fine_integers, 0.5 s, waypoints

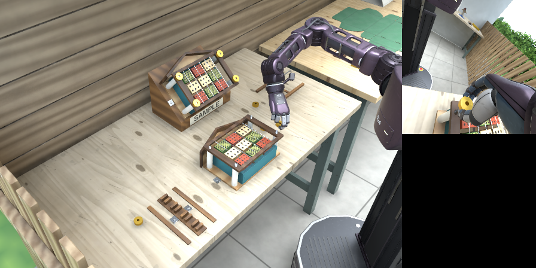R 415 -133 155, 0 1 -100, -23 97 1, 22, tips 12 21 104, 20 55 105, 6 56 105, -8 34 50, -18 33 45. Base. Camera 718 924 1076, -1 -74 -67, -100 2 0
41468,-13341,15451,3594,-31190,-95,2214,1245,2052,10406,2002,5450,10543,553,5602,10477,-843,3384,4981,-1768,3285,4483,0,0,0

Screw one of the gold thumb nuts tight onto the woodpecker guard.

42201,-13622,13767,3730,-31196,-25,766,1355,3115,10174,1902,4878,10398,535,5210,10391,-840,3574,4740,-1801,3481,4298,-5,-7,3
